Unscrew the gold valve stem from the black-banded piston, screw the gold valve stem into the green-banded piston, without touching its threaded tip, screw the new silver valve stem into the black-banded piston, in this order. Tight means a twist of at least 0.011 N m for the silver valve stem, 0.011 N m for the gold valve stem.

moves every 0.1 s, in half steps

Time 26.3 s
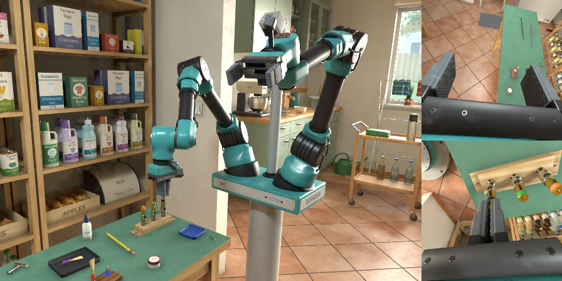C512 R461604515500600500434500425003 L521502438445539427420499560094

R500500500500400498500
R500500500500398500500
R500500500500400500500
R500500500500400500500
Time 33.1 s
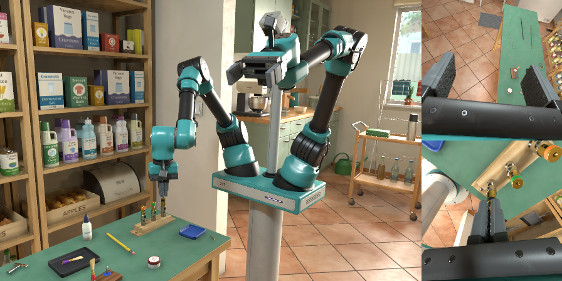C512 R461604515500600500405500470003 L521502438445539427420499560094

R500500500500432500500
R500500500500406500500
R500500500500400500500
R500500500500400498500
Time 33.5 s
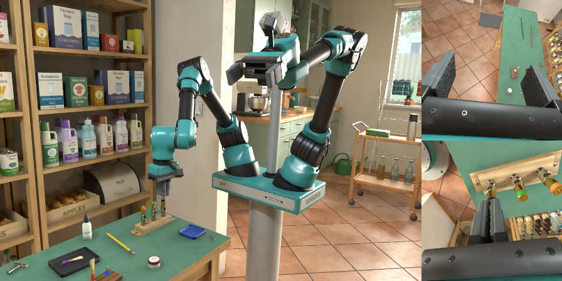C512 R461604515500600500441500420003 L521502438445539427420499560094

R500500500500400498500
R500500500500398500500
R500500500500398500500
R500500500500398500500
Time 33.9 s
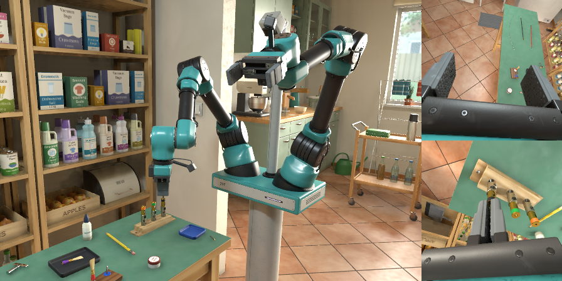C512 R461604515500600500514500401003 L521502438445539427420499560094

R500500500500398500500
R500500500500400500500
R500500500500398500500
R500500500500398500500
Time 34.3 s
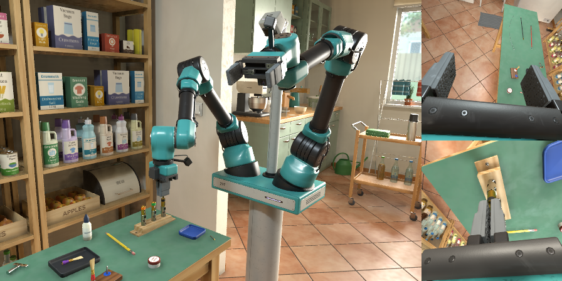C512 R461604514500600500579500438003 L521502438445539427420499560094

R500500500502398500500
R500500500502398500500
R500500500500398500500
R500500502500396500500
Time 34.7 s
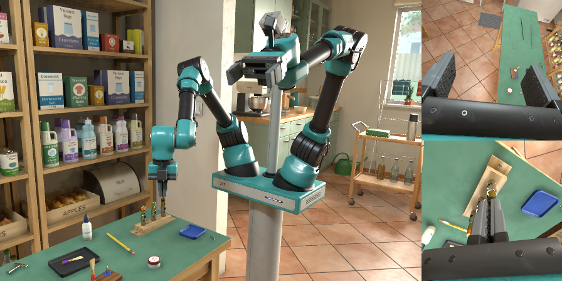C512 R461604514500600500600500502003 L521502438445539427420499560094

R500500502500400500500
R500500500500400500500
R500500500502398500500
R500500500502400500500
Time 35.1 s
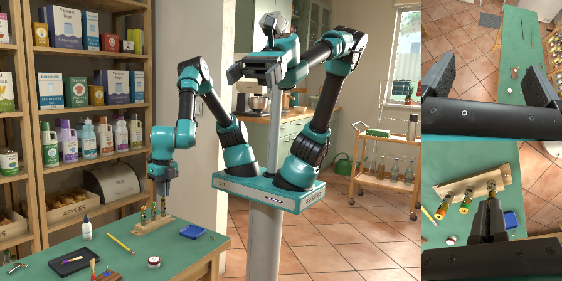C512 R462604514500600500563500578003 L521502438445539427420499560094

R500500500500398500500
R500500500500396500500
R500500500500398500500
R500500500500398500500
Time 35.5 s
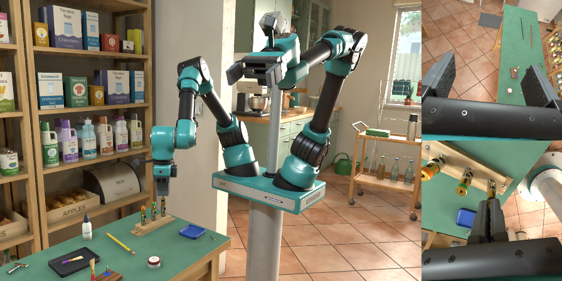C512 R462604515500600500490500600003 L521502438445539427420499560094

R500500500500398500500
R500500500500398500500
R500500500500398500500
R500500500500398500500
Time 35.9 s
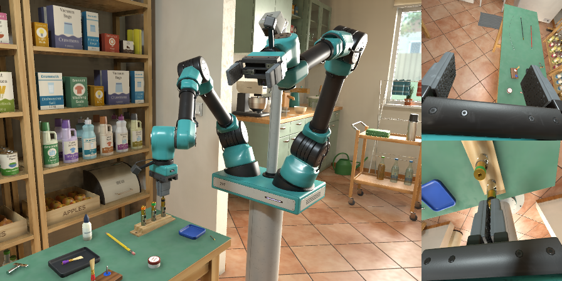C512 R462604515500600500423500564003 L521502438445539427420499560094

R500502500500410500511
R500502500500450500500
hold
hold
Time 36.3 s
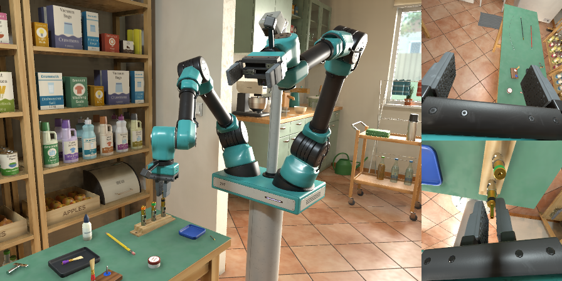C512 R462604515499600500404499527014 L521502438445539427420499560094

hold
hold
R500498500500544500500
R500498500500588500500
R500500500500600500500
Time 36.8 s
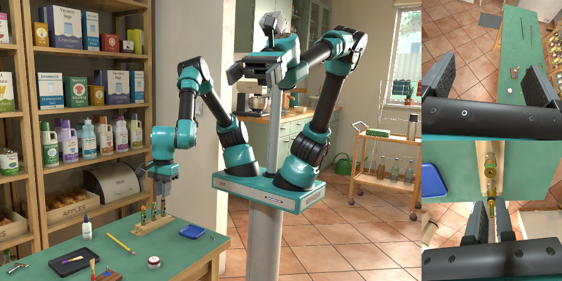C512 R462604515500600500418500558014 L521502438445539427420499560094

R500502500500602500500
R500500500500606500500
R500500500500604500500
R500500500500602500500
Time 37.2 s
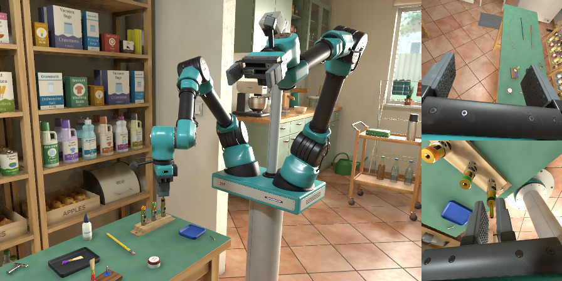C512 R462604515500600500472500596014 L521502438445539427420499560094

R500500500500604500500
R500500500500604500500
R500500500500604502500
R500500500500604502500
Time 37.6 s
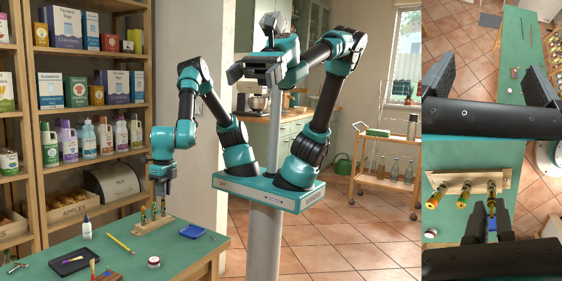C512 R461604515500600500558500582014 L521502438445539427420499560094

R500500500500602500500
R500500500500604500500
R500500500500604500500
R500500500500604500500
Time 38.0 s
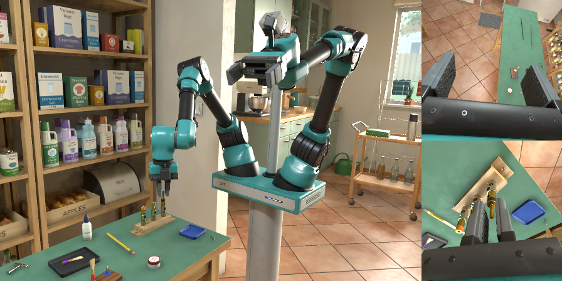C512 R462604515500600500598500518014 L521502438445539427420499560094

R500500500500604500500
R500500500500602500500
R500500500500604500500
R500500500500604500500
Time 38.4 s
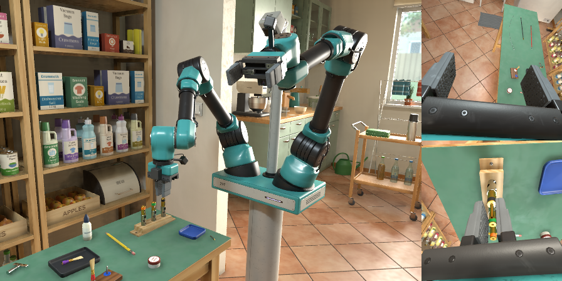C512 R461604515500600500581500442014 L521502438445539427420499560094

R500500500500604500500
R500500500500606500500
R500500500500602500500
R500500500500600500500
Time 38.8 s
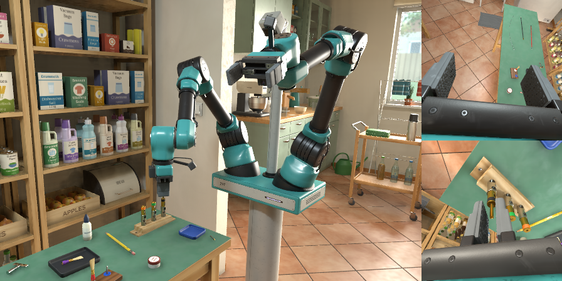C512 R462604515500600500516500401014 L521502438445539427420499560094

R500500500500604502500
R500500500500600502500
R500500500500568500500
hold
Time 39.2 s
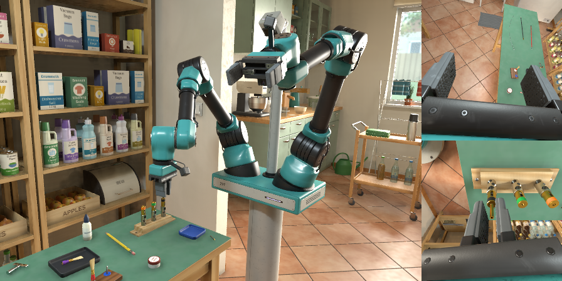C512 R461604515500600500450500413014 L521502438445539427420499560094

R500500500500504500500
R500500500500500500486
hold
hold
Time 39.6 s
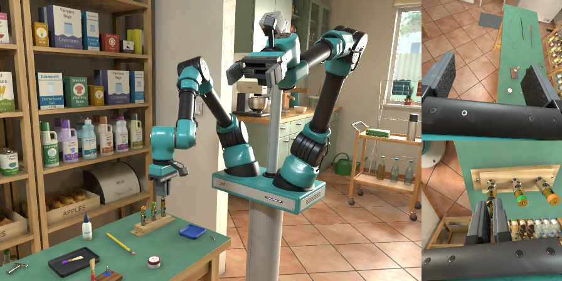C512 R461604515500600500449500414005 L521502438445539427420499560094

hold
hold
hold
R500500500500456500500
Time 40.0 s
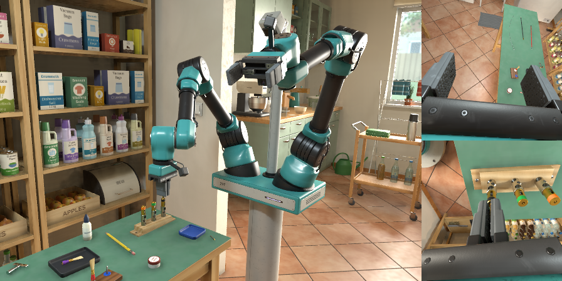C512 R461604515500600500453500412003 L521502438445539427420499560094

R500500500500412500500
R500500500500398500500
R500500500500398500500
R500500500500398500500
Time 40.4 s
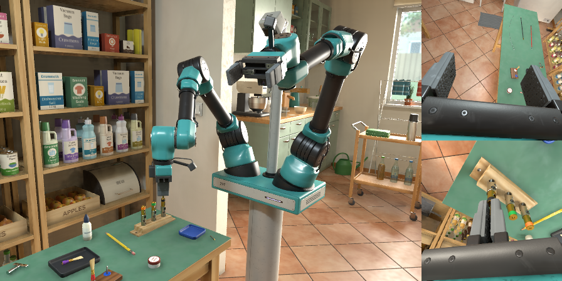C512 R461604515500600500527500404003 L521502438445539427420499560094

R500500500500396500500
R500500500500396498500
R500500500500396498500
R500500500500396500500
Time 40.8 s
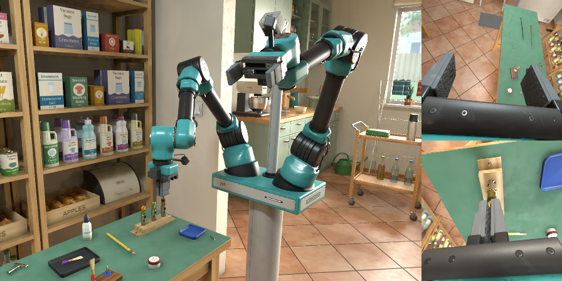C512 R461604514501600500588499453003 L521502438445539427420499560094

R500500500500396502500
R500500500500398500500
R500500500500400500500
R500500500500396500500
